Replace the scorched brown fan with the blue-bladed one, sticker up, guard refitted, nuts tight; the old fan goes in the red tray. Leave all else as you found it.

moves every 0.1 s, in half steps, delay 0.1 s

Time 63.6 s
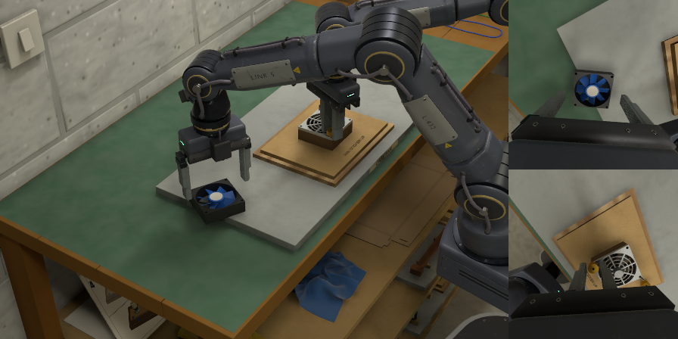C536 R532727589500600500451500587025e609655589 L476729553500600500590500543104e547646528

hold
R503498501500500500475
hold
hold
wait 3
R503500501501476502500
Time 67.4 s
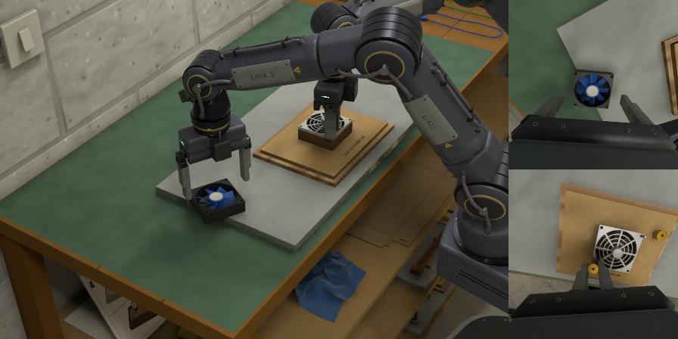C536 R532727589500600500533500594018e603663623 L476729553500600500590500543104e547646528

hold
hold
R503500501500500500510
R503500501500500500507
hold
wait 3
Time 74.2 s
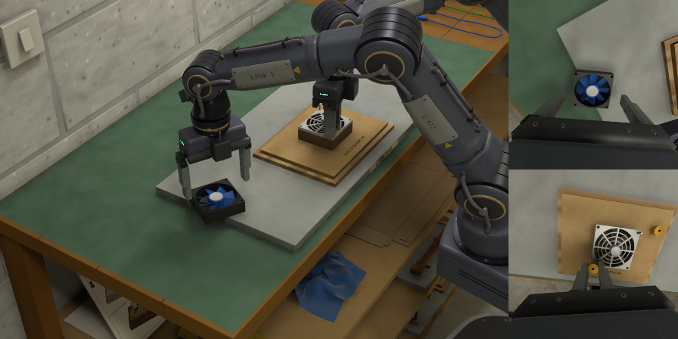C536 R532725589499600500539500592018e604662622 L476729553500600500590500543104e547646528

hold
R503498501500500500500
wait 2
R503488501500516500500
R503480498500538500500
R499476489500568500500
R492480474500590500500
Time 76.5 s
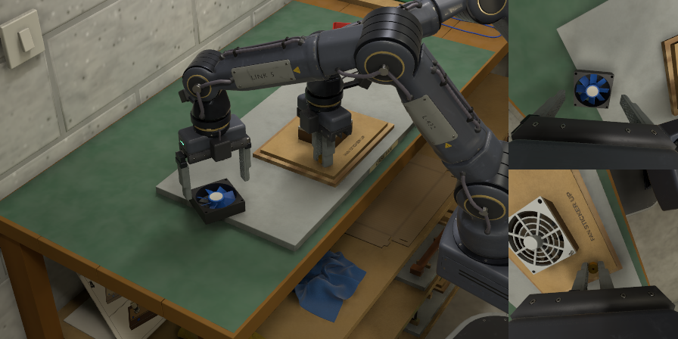C536 R527735578500600500553500415018e600663604 L476729553500600500590500543104e547646528

hold
hold
hold
hold
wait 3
R504480500500498500500
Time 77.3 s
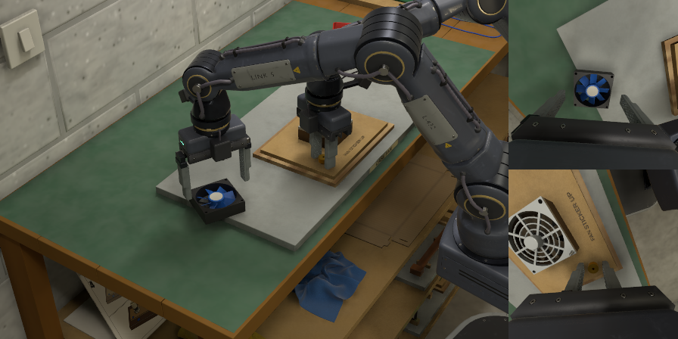C536 R527735578500600500553500415034e600663604 L476729553500600500590500543104e547646528

R504462500500494500500
R502442499500488500500
R503436501500482500500
R505442513501480502500
R508460530501482502500
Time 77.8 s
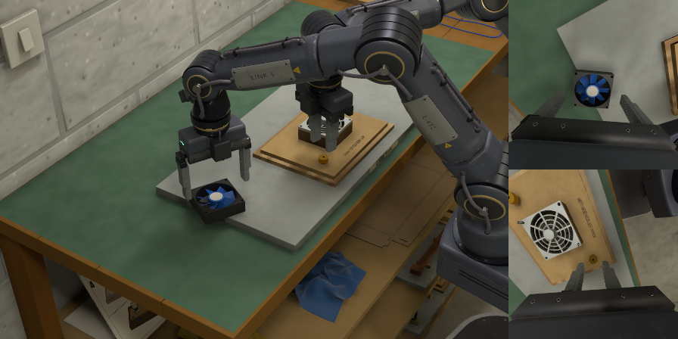C536 R527723578500600500561500421034e601662603 L476729553500600500590500543104e547646528

R511478556500482500500
R513488580500482500500
R515500591500482500500
R513508584500482500500
R511518556500480500500
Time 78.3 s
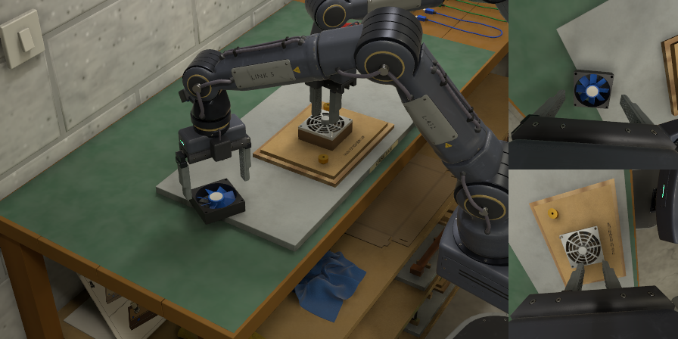C536 R529720596500600500573500432034e605658613 L476729553500600500590500543104e547646528

R506528531500482500500
R504530511500486500500
R505526504500492500500
R503516501500496500500e494508510
R503508501
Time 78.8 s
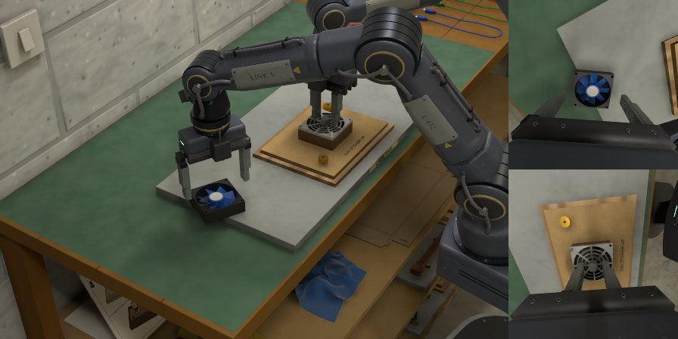C536 R530727602500600500581500441034e606658619 L476729553500600500590500543104e547646528

hold
hold
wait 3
R502498499501498502466
hold
R503498498500500500500
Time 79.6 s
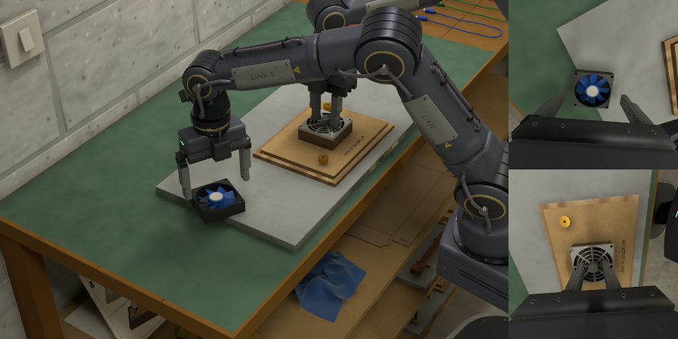C536 R530727602499600500581500442034e606659620 L476729553500600500590500543104e547646528

hold
hold
R503496501
R503484501
R503470501
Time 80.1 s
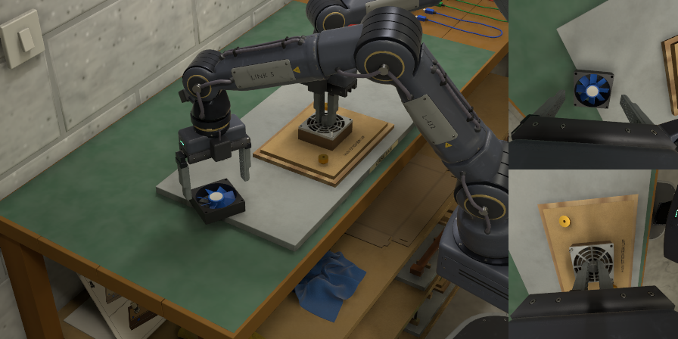C536 R530727602500600500581500442016e606659620 L476729553500600500590500543104e547646528

R505460504
R509460511
R521466537
R534478559
R545488583
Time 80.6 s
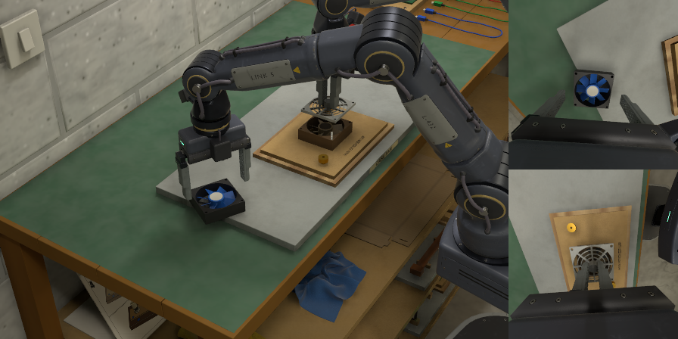C536 R532719606500600500581500442016e609656621 L476729553500600500590500543104e547646528

R551494593
R554496598
R554498596
R553500594
R550504591
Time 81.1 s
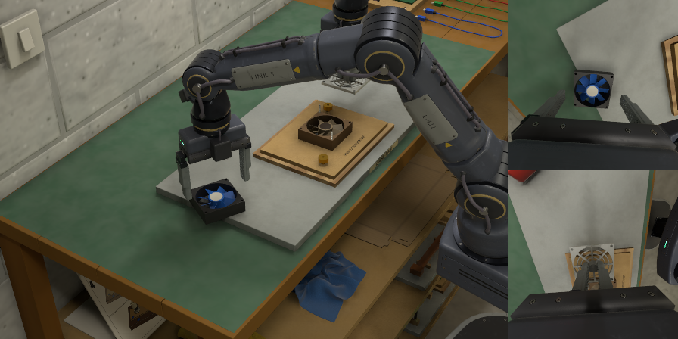C536 R545718631500600500581500442016e622650633 L476729553500600500590500543104e547646528

R540512574
R531522554
R518540527
R509558511
R503568501
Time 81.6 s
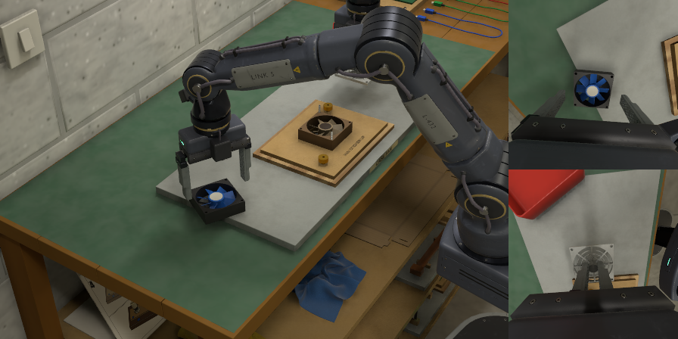C536 R552724645500600500581500442016e629649641 L476729553500600500590500543104e547646528

R502566499
R502550499
R503532501
R503514501
hold
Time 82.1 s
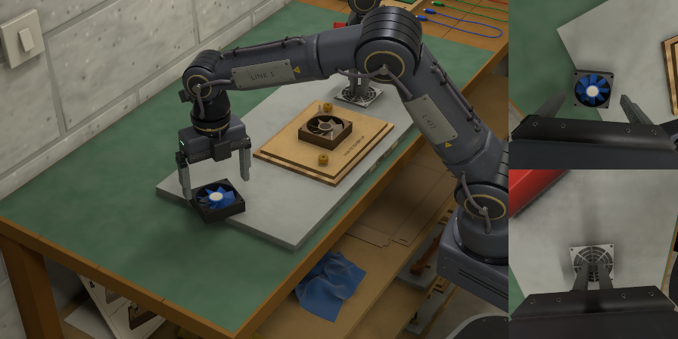C536 R552738645500600500581500442016e626652643 L476729553500600500590500543104e547646528

hold
R503500498500500500518
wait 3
R503500501
hold
hold
